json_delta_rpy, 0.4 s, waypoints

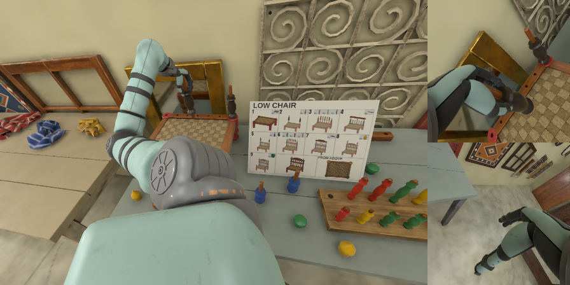R 534 -212 333, -1 0 -100, 100 0 -1, 81, tips 13 -10 103, 18 89 104, 3 90 105. L 22 741 316, 1 -1 -100, -59 -81 0, 29, tips 13 -18 104, 20 -59 106, 6 -60 105. Base. Head 81 43. Camera 76 84 640, 2 72 -69, 98 -15 -14

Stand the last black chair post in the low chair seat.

{"right": {"position": {"x": -0.1, "y": 0.0, "z": 0.0}}, "left": {"position": {"x": -68.2, "y": 64.4, "z": 10.3}, "rotation": {"roll": 0.2, "pitch": 0.6, "yaw": 17.8}, "grip": 0.18, "thumb": {"thumb_x": 1.4, "thumb_y": -24.1, "thumb_z": -7.1}, "index": {"index_x": -1.5, "index_y": 12.3, "index_z": -3.2}, "middle": {"middle_x": -0.7, "middle_y": 11.2, "middle_z": -3.9}}}
